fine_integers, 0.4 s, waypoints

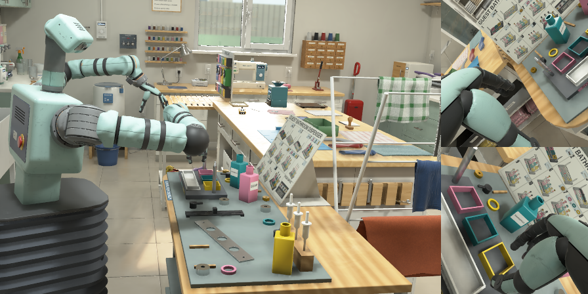R 537 -35 140, 0 1 -100, 100 1 0, 25, tips 13 13 105, 13 66 105, 5 36 62. L 500 263 274, 0 0 -100, -94 35 -1, 81, tips 13 10 103, 18 -89 104, 3 -90 105. Base. Camera -366 -1582 631, 53 82 -24, 84 -53 5
53665,-3527,13962,-22038,-22314,-154,2540,1296,1339,10461,1289,6638,10542,511,3640,6230,50018,26280,27418,-17967,25767,-94,8060,1270,1030,10332,1781,-8902,10426,344,-8951,10525,0,0,0

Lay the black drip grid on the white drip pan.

52179,-9177,16677,-18401,-25430,-88,1492,1298,1744,10415,1299,5957,10483,510,3640,6124,50013,26295,27411,-17966,25756,-69,8060,1269,1029,10332,1784,-8902,10427,344,-8951,10525,-1,2,-1
